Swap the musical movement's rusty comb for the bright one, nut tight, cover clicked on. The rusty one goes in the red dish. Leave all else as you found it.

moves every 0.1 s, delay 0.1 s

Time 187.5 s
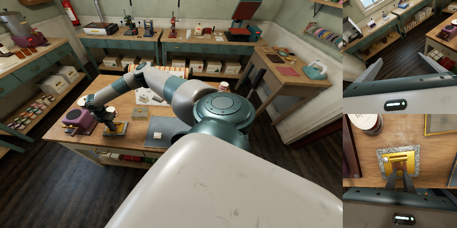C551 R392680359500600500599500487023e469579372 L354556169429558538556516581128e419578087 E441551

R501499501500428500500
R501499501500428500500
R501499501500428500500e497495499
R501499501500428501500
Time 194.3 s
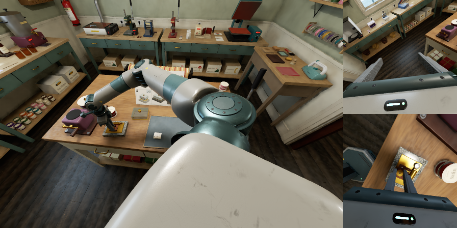C551 R392679359500600500459500591023e468576372 L354556169429558538556516581128e419578087 E441551

R501499500500428500500
R501499500500428501500
R501499500500428501500e496497499
R501499500500428500500
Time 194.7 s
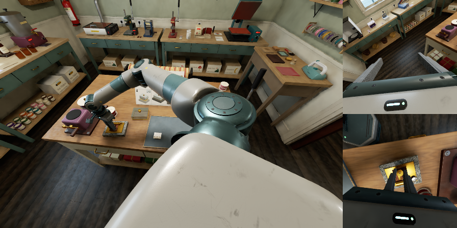C551 R392679359500600500404500529023e468575372 L354556169429558538556516581128e419578087 E441551

R501499500500427500500
R501499500500427500500
R501499500500428500500
R501499500500428500500
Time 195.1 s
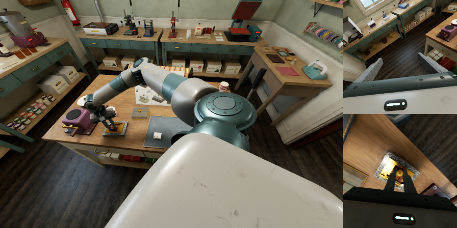C551 R392679359500600500415500447023e468574372 L354556169429558538556516581128e419578087 E441551

R501499500500428501500
R501499500500442501500
R501499500500465500500
hold
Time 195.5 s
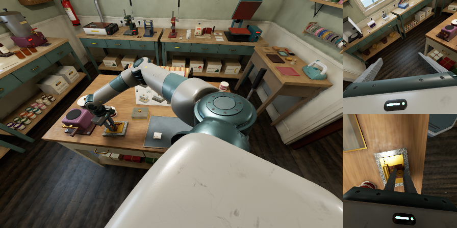C551 R392679359500600500476500403023e468574372 L354556169429558538556516581128e419578087 E441551

hold
hold
R501499500500504501514
R501499500500523501510e497499499
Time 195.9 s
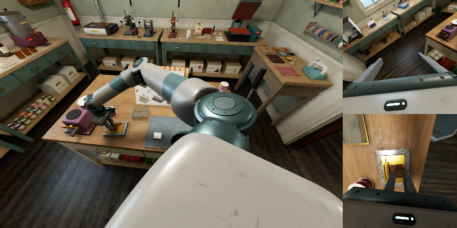C551 R392679359500600500482500402023e467574372 L354556169429558538556516581128e419578087 E441551

R502499500500546500500
R502499501499563500500
R502499501499569500500
R502500501500571500500
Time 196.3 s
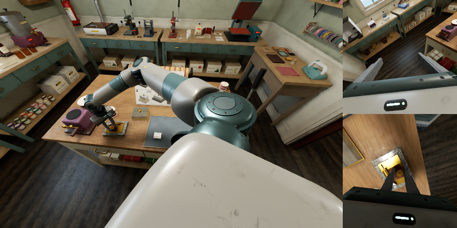C551 R392679359500600500436500424033e467574372 L354556169429558538556515581128e419578087 E441551

R502500501500571500500
R502500500500571500500e499501499
R501499500500571500500
R501499500500571500500
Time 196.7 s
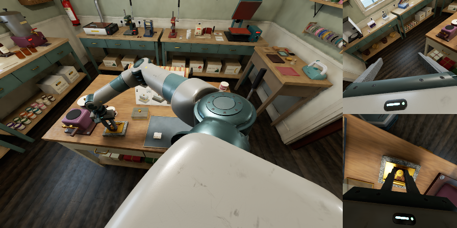C551 R392679359500600500400500497033e468575372 L354556169429558538556516581128e419578087 E441551

R501499500500571500500
R502499500500571500500
R502499500500571500500
R502499500500571500500e499502499
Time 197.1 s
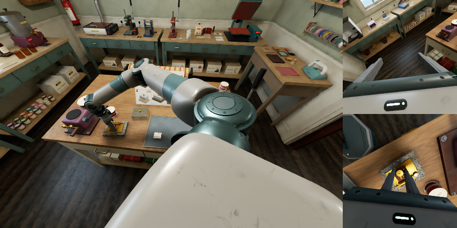C551 R392679359500600500431500572033e468575372 L354556169429558538556516581128e419578087 E441551

R501499500500571500500
R501499500500571500500
R501499500500571500500
R502500501500571500500
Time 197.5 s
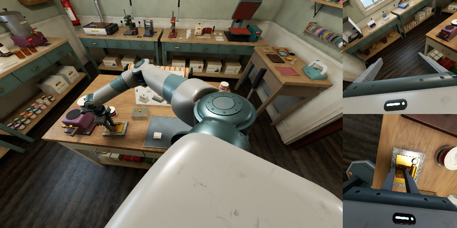C551 R392679359500600500507500600033e468576372 L354556169429558538556516581128e419578087 E441551

R501499501500571500500
R502499501500571500500e499502499
R501499500500571500500
R501499500500571500500
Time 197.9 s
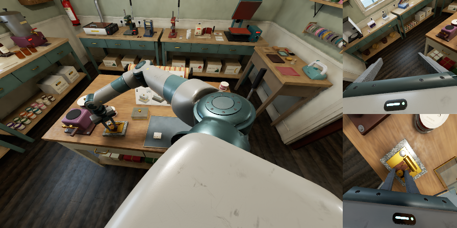C551 R392679359500600499579500562033e469577372 L354556169429558538556516581128e418578087 E441551

R501499500500571500500
R502499500500571500500
R502500500500571500500
R502500500500569500500e497503498
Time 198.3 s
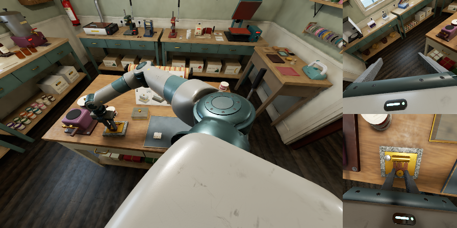C551 R392679359500600500599500483033e470578372 L354556169429558538556516581128e419578087 E441551

R501499500500552500500
R501499500500528500483
R501498500500492500500
R501499500500461500500
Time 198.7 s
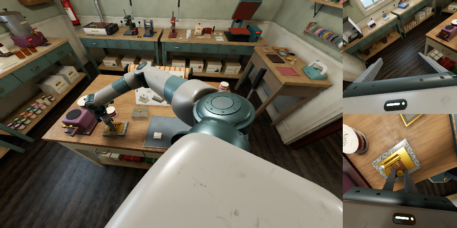C551 R392679359500600500575500434024e470579372 L354556169429558538556516581128e419578087 E441551

R501498500500440500500
R501498500500431500500
R501498500500429500500
R501498500500429500490
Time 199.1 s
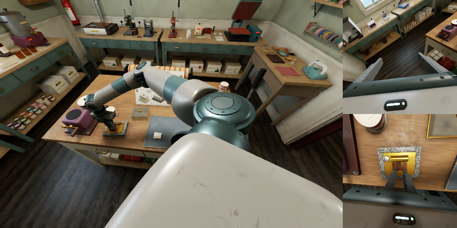C551 R392679359500600500600500494024e470578372 L354556169429558538556516581128e419578087 E441551

R501498500500429501500
R501498500500429501500e496495499
R501498500500429501500
R501497500500429501500
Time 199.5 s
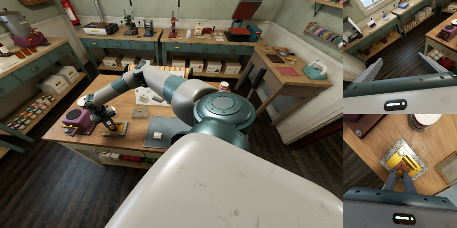C551 R392679359500600500571500570024e469577372 L354556169429558538556516581128e419578087 E441551

R501497500500429501500
R501497500500429501500
R501497500500429501500
R501497500500429501500
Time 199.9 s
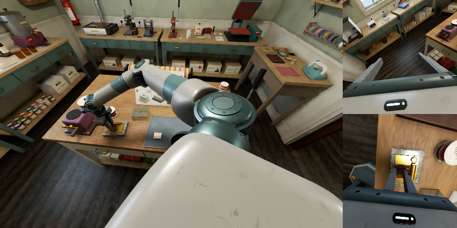C551 R392679359500600500495500600024e469576372 L354556169429559538556516581128e419578087 E441551

R501497500500429500500
R501497501500429500500e497494499
R501497501500429500500
R501496501500429500500
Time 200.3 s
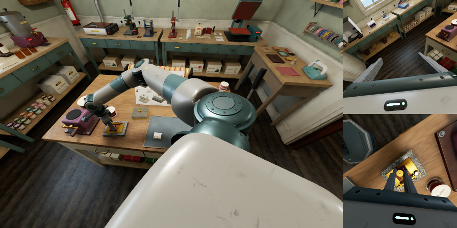C551 R392679359500600500423500564024e468575372 L354556169429558538556516581128e419578087 E441551

R501496501500429500500
R501496501500429501500
R501496501500429501500
R501496501500429500500
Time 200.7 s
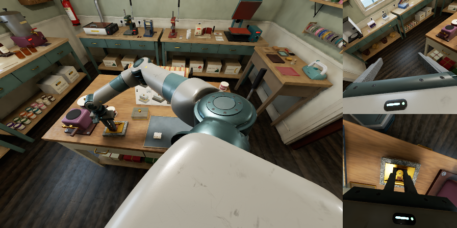C551 R392679359500600500401500485024e468574372 L354556169429559538556516581128e419578087 E441551

R502498501500429500500
R502499500500429500500
R502499501500429500500e498497499
R502499500500444500500
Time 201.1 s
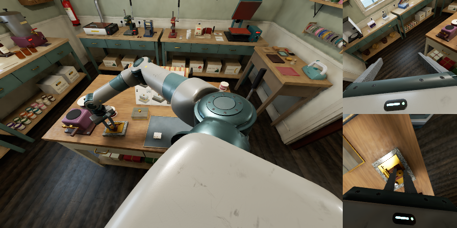C551 R392678359500600499445500417024e468574372 L354556169429558538556515581128e419578087 E441551

R501499500500466500500
hold
hold
hold
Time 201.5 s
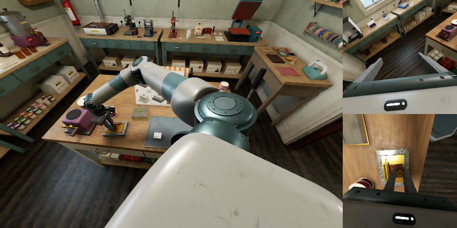C551 R392678359501600500482500402024e467573372 L354556169429558538556516581128e419578087 E441551

hold
R502495500
R502489500
R503481501500503501500
R505476501500508501500
R511476500500520500500
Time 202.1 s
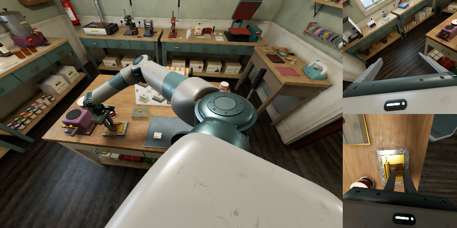C551 R392675359500600500481500402024e468571373 L354556169429559538556516581128e419578087 E441551

R519481499500533500500
R532490499500546499500
R543497499499555500500e532494518
R554505499499560500500
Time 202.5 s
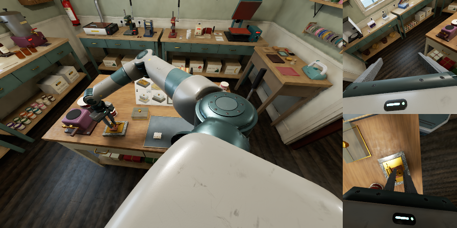C551 R397669359500600500450500413024e474567377 L354556169429558538556515581128e419578087 E441551

R560512498499562500500
R561519498499563499500
R558523498499563499500
R549529499499559499500
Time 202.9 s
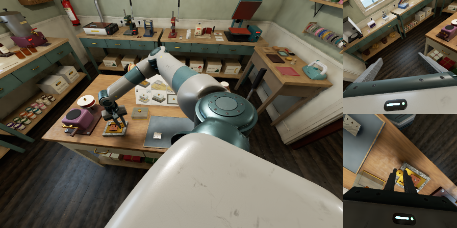C551 R416672358499600500406500467024e488567384 L354556169429558538556516581128e418578087 E441551

R539534500500552500500e527520504
R526537500500536500500e512521499
R514536500500520500500
R506530500
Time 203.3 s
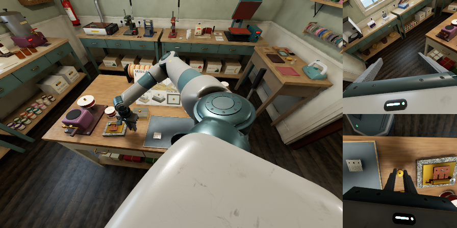C551 R429683358500600500404500528024e498574386 L354556169429558538556516581128e418578087 E441551

R502522500
R501512500
R501505500
hold
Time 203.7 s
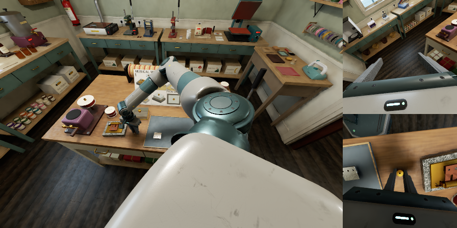C551 R431692358500600499406501535024e498579384 L354556169429559538556516581128e418578087 E441551

hold
hold
R501500500500500500516
hold
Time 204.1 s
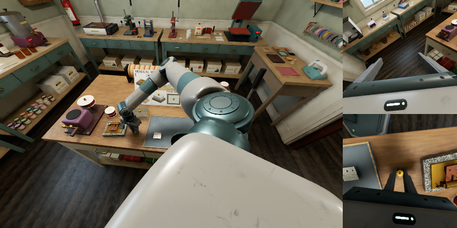C551 R431692358500600500406500535024e498579384 L354556169429558538556516581128e418578087 E441551

hold
hold
R501498500
R501490500
R501480500
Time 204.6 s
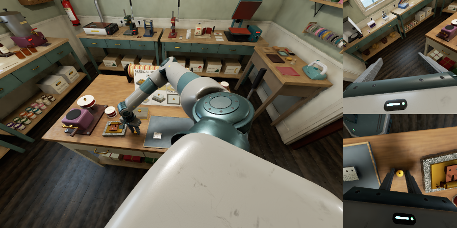C551 R431693358500600500406500535040e498579384 L354556169429558538556516581128e418578087 E441551

R499466500501504500500
R496456500502510500500
R490457501504524501500
R483466502507539502500e487488499
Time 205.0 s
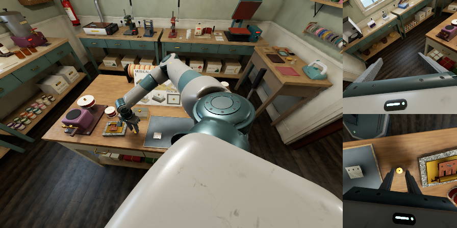C551 R430683358500600501408500538040e499575386 L354556169429558538556516581128e418578087 E441551

R477477502509552503500e476496494
R472483502510558505540
R470487503511561507540
R471489503511562510536
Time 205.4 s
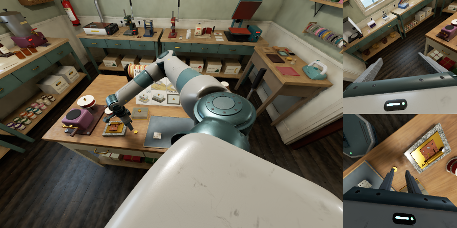C551 R423674359500600510440492579048e494572385 L354556169429558538556516581128e418578087 E441551

R470489502512562512500
R469490502511561514500e468512484
R468491502511560516500e468512483
R468491503511560518500
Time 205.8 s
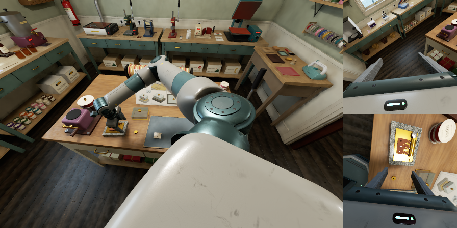C551 R412670359500597523509477597084e484576380 L354556169429558538556516581128e418578087 E441551

R468491502512559521500
R468492502512558522500
R470495502511555523500
R474497503510551523500
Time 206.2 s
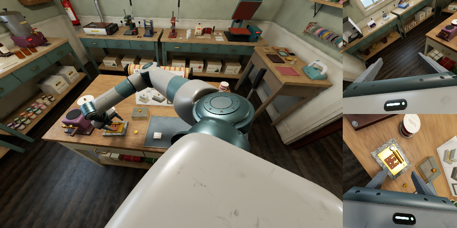C551 R401667360499593537573476563084e474581374 L354556169429559538556516581128e419578087 E441551

R481504502509543521500
R487510502507535519500
R493514501505523513500
R497514501503513508500
